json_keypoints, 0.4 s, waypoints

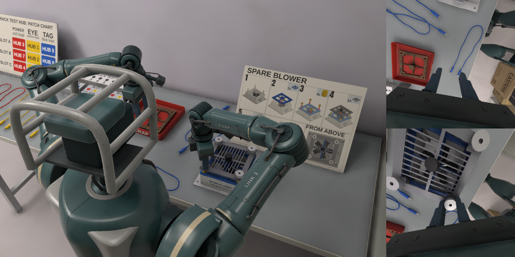R 389 30 107, 0 1 -100, -67 -74 -1, 24. L 378 279 223, 1 0 -100, -98 -22 -1, 42. Base. Camera -224 -486 968, 56 50 -66, 62 -78 -7
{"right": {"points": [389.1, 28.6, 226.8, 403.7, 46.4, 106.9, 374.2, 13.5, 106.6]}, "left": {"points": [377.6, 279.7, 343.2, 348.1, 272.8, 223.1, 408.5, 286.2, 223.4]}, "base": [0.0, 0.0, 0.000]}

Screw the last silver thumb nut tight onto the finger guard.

{"right": {"points": [389.3, 27.0, 225.4, 412.9, 43.0, 105.6, 366.0, 13.7, 105.2]}, "left": {"points": [377.5, 279.6, 343.2, 348.1, 272.8, 223.0, 408.6, 286.0, 223.4]}, "base": [-0.1, -0.1, 0.000]}
